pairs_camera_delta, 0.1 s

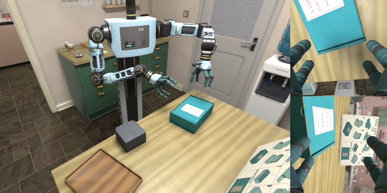R 146 -38 936, 79 58 -21, 28 -64 -72, 83, tips 18 -50 131, 19 50 131, -19 50 131, -19 -49 131. L 337 -86 968, -5 93 38, -46 -36 81, 82, tips 19 49 131, 19 -49 131, -19 -49 131, -19 49 131. Base. Camera 663, -1 -83 -55

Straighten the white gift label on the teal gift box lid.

R: position x=+0 y=+0 z=+0 rotation rx=+0.0 ry=+0.0 rz=+0.1 grip=+1 thumb thumb_x=+0 thumb_y=+0 thumb_z=+0 index index_x=+0 index_y=+0 index_z=+0 middle middle_x=+0 middle_y=+0 middle_z=+0 ring ring_x=+0 ring_y=+0 ring_z=+0 | L: position x=+22 y=-43 z=+21 rotation rx=-3.5 ry=+6.7 rz=+5.4 grip=-1 thumb thumb_x=+0 thumb_y=+0 thumb_z=+0 index index_x=+0 index_y=+0 index_z=+0 middle middle_x=+0 middle_y=+0 middle_z=+0 ring ring_x=+0 ring_y=+0 ring_z=+0 | base forward=+0 left=+0 turn_left=+0.0
